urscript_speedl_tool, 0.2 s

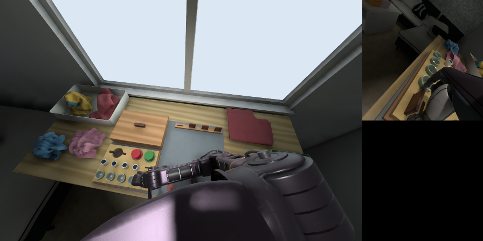R -196 688 57, 2 100 -4, -99 2 15, 35, tips 12 7 105, 12 72 105, 5 37 54, -9 36 47, -19 36 43. Base. Head -21 57. Camera 1510, 0 84 54, 100 0 0

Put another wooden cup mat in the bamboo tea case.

speedl(in_tool([0.001, -0.003, -0.045, -0.04, -0.12, 0.00]), a=5)
rq_move(129)
set_thumb([0.005, 0.006, 0.000])
set_index([0.005, -0.005, 0.000])
set_middle([0.000, 0.000, 0.013])
set_ring([0.000, -0.002, 0.010])
set_little([0.002, -0.005, 0.010])
set_base([0.000, 0.000, 0.00])
set_head([0.00, 0.00])
